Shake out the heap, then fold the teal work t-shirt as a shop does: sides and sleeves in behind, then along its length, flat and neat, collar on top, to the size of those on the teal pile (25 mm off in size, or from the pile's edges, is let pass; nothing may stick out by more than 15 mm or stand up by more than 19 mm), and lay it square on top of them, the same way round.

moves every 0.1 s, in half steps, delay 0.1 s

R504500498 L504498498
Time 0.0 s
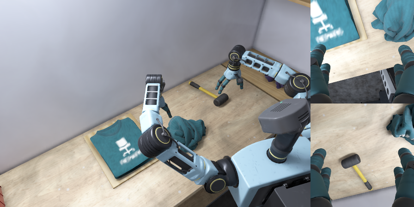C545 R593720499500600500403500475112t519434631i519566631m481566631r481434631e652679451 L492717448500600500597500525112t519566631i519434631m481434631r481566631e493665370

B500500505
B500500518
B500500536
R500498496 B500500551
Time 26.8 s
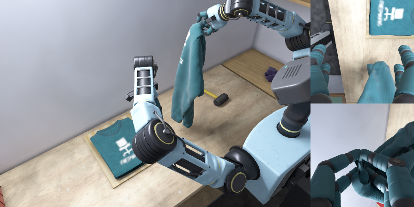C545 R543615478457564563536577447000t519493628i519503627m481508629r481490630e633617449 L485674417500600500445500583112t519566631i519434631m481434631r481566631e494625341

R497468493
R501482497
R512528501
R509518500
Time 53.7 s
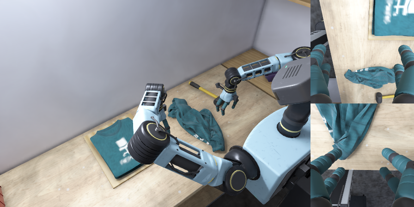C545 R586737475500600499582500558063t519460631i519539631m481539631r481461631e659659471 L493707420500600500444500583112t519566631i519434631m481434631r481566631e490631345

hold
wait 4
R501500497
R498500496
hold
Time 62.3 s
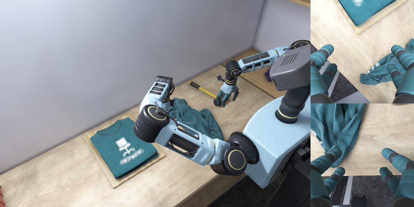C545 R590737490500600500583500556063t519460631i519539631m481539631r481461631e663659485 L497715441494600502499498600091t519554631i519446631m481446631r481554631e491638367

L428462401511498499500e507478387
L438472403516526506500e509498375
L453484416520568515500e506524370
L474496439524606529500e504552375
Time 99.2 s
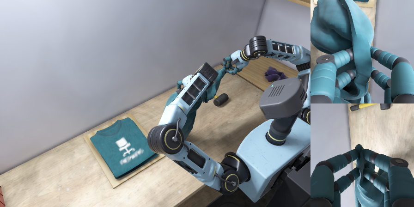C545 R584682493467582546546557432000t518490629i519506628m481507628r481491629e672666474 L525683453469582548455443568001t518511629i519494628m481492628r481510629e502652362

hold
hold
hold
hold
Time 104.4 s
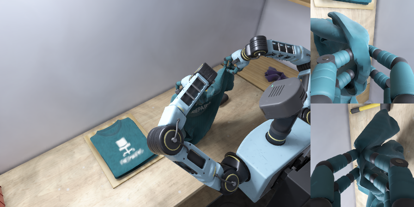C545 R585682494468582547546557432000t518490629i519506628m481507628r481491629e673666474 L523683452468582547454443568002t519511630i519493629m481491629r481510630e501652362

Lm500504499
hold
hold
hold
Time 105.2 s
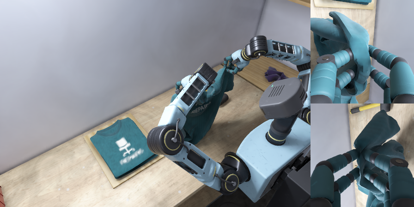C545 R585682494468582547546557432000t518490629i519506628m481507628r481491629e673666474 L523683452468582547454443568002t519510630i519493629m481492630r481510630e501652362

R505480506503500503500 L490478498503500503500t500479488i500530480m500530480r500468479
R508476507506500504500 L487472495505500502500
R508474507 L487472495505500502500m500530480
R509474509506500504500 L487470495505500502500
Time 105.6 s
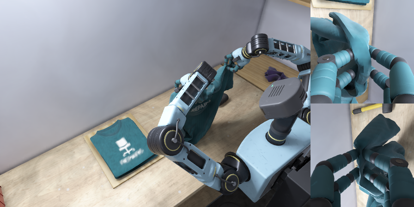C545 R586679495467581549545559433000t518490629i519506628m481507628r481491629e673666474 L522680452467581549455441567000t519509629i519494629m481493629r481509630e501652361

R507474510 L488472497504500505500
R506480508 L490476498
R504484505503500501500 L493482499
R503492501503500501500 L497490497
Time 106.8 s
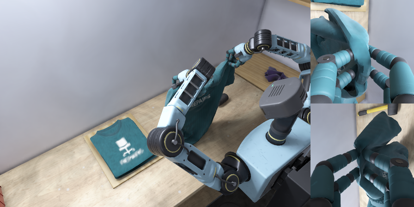C545 R587674498466579551544562435000t518490629i519506628m481507628r481491629e674665473 L519674452466579551456439566000t519509629i519494629m481493629r481509630e501651360

R501460497e498462501 L501460497e499462498
R500446496e498448501 L501446497e500450500
R500434496e496440500 L501434497e501444502
R501432497e496440500 L501432497e503442501
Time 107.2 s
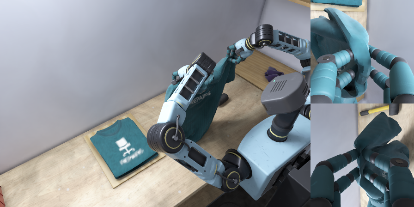C545 R587667498466579551544562435000t518490629i519506628m481507628r481491629e674660473 L519668452466579551456439566000t519509629i519494629m481493629r481509630e502646360

R501436497e496442500 L501436497e501444502
R501442497e498446501 L501442497e500446500
R501446497e498446501 L501446497e498448501
R501446497e498446501 L501446497e498448501
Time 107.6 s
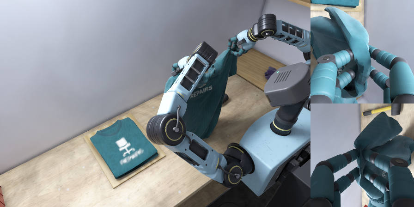C545 R587657498466579551544562435000t518490629i519506628m481507628r481491629e673650473 L519657452466579551456439566000t519509629i519494629m481493629r481509630e502637360

R501446497e500446500 L501446497e497448499
R503444497e498446501 L500444496e500446500
R503444497e498446501 L502444495e500446500
R502446495e498446501 L503446497e500446500
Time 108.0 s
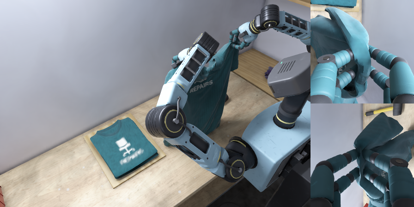C545 R587648498466579551544562435000t518490629i519506628m481507628r481491629e674641473 L519648452466579551456439566000t519509629i519494629m481493629r481509630e502628360

R500446496e498446501 L503446497e498448501
R501448497e498448501 L501448497e498448501
R501456497e501450502 L501456497e496450500
R501470497e503464501 L501470497e497462497
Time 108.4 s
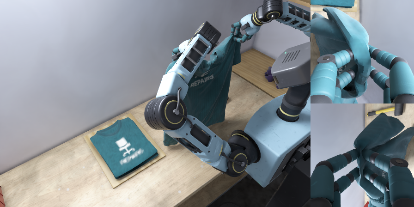C545 R587639498466579551544562435000t518490629i519506628m481507628r481491629e674632473 L519639452466579551456439566000t519509629i519494629m481493629r481509630e502619360

hold
hold
hold
hold
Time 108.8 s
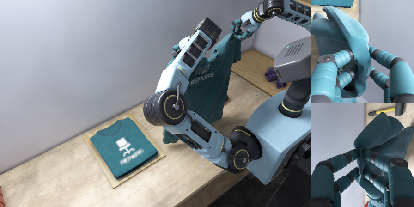C545 R587637498466579551544562435000t518490629i519506628m481507628r481491629e674628473 L519637452466579551456439566000t519509629i519494629m481493629r481509630e502614360

R501494497 L498494496503500501500
R502492499501500502500 L496492495
R503484503503500503500 L493486494503500503500
R505480506 L489480496503500503500
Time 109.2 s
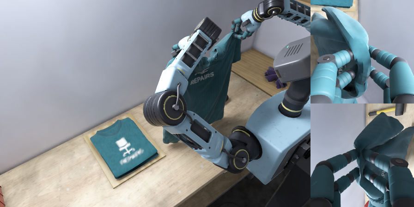C545 R587636498465579551544562435000t518490629i519506628m481507628r481491629e674628473 L518636452465578551456438565000t519509629i519494629m481493629r481509630e502614359

R509476509506500504500 L488474497506500504500
R507474510 L487474495506500504500
R507474510506502504500 L487474495506500504500
R506474508506502504500 L487474495506500504500
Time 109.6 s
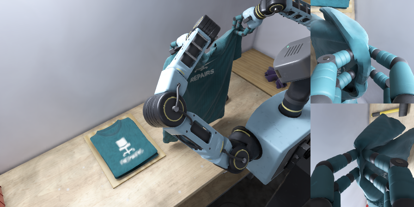C545 R588633500464577553543564437000t518490629i519506628m481507628r481491629e675628473 L516633452464576554457435563000t519509629i519494629m481493629r481509630e501614358

R505478506 L488478497
R504484505503500503500 L491484495503500503500
hold
hold
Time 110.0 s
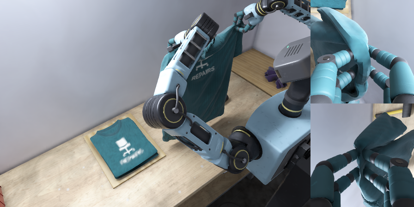C545 R589629502463575555541567438000t518490629i519506628m481507628r481491629e675627472 L514629452463574556458433562000t519509629i519494629m481493629r481509630e501614357

hold
hold
hold
hold
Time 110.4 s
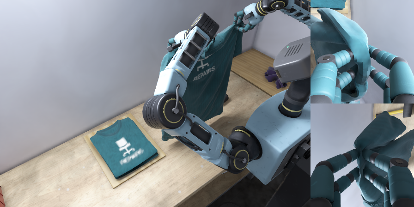C545 R589629502463574556541567438000t518490629i519506628m481507628r481491629e675627472 L514629452463574556459433562000t519509629i519494629m481493629r481509630e501614357

R503498497 L501498497
hold
hold
R502498495
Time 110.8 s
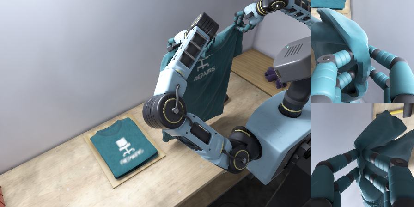C545 R589629502463574556541567438000t518490629i519506628m481507628r481491629e675627472 L514629452463574556459433562000t519509629i519494629m481493629r481509630e501614357

hold
hold
hold
hold
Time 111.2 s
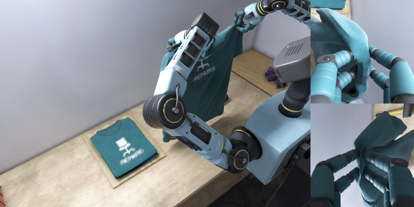C545 R589629502463574556541567438000t518490629i519506628m481507628r481491629e675627472 L514629452463574556459433562000t519509629i519494629m481493629r481509630e501614357

R501498497
hold
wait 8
R504498498 L500498496
R506498499 L497498495
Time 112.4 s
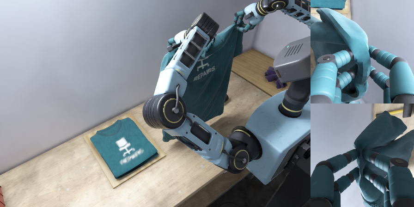C545 R589629502463574556541567438000t518490629i519506628m481507628r481491629e675627472 L514629452463574556459433562000t519509629i519494629m481493629r481509630e501614357

R509498500 L494500492
R512498503 L492500488
R513498505 L490500487
R513498505 L490498487
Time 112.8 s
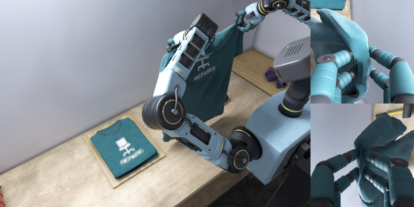C545 R590629503463574556541567438000t518490629i519506628m481507628r481491629e676628472 L513629451463574556459433562000t519509629i519494629m481493629r481509630e501614356

R513500505 L488498488
R513500505 L488500488
R513500505 L491500489
R510498502 L494500492
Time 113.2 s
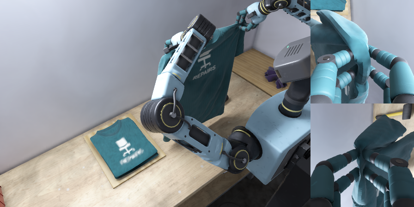C545 R592629504463574556541567438000t518490629i519506628m481507628r481491629e677629472 L511629450463574556459433562000t519509629i519494629m481493629r481509630e500615355

hold
hold
hold
hold
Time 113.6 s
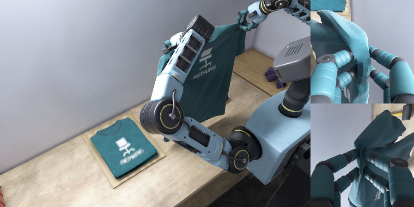C545 R593629505463574556541567438000t518490629i519506628m481507628r481491629e678629472 L510629449463574556459433562000t519509629i519494629m481493629r481509630e499616354

hold
hold
R488460512 L493460514
R475422527 L482420533
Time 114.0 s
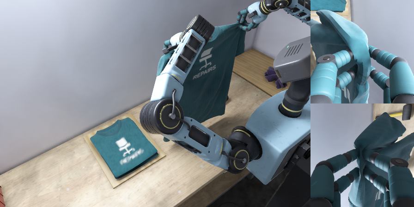C545 R593629505463574556541567438000t518490629i519506628m481507628r481491629e678629472 L510629449463574556459433562000t519509629i519494629m481493629r481509630e499616354

R460390547 L469390552
R460400547 L465398553
R496478500e491486495 L499478503e511490504
R541572437e573540497 L541572437e471520436
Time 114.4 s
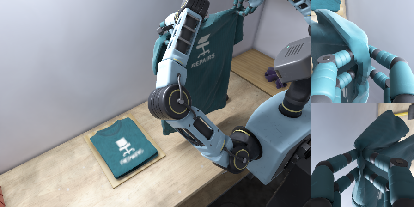C545 R587613512463575555542566437000t518490629i519506628m481507628r481491629e667622472 L506614458463575555458434562000t519509629i519494629m481493629r481509630e505611363

R573616396 L572618394e453536403
R561542413 L558542412e480516441
R522446470 L519446469e516484501
R460396556 L460394556e540466568
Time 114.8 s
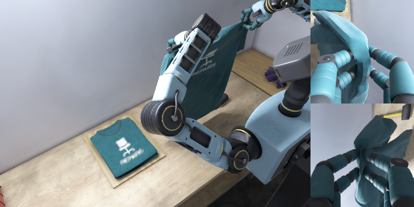C545 R596624499462573557540568439000t518490629i519506628m481507628r481491629e679628471 L514625444462573557459432561000t519509629i519494629m481493629r481509630e500614352

R426416602 L427414604e540472592
R456508558 L459506559e502500532
R517594475 L516594473e466530454
R564616409 L563618407e454540413
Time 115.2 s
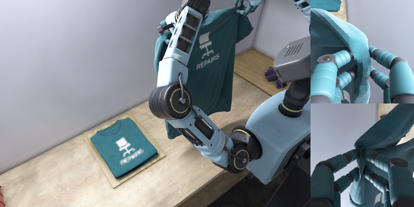C545 R588616511464575555542566437000t518490629i519506628m481507628r481491629e667620471 L506616456463575555458434562000t519509629i519494629m481493629r481509630e506610362

R564528409 L562528410e484514446
R524432465 L524432465e519482509
R459390559 L459388559e540464574
R425424605 L425424605
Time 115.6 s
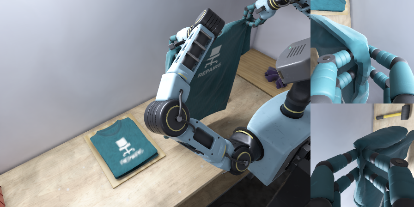C545 R597618498462573557540568439000t518490629i519506628m481507628r481491629e678626470 L515618444462573557459432561000t519509629i519494629m481493629r481509630e502613352

R457520559 L455518560
R519606474 L516604473
R561630413 L558630412
R556578421 L556578420
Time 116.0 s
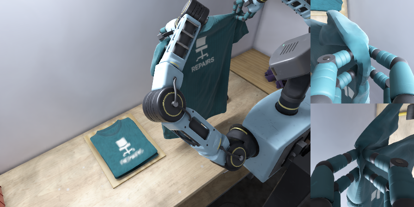C545 R590623508463575555541566438000t518490629i519506628m481507628r481491629e671624472 L508623454463575555458434562000t519509629i519494629m481493629r481509630e503612359

R523524468 L522524466
R489500514 L487500515
R471502538 L470504540
R474506534
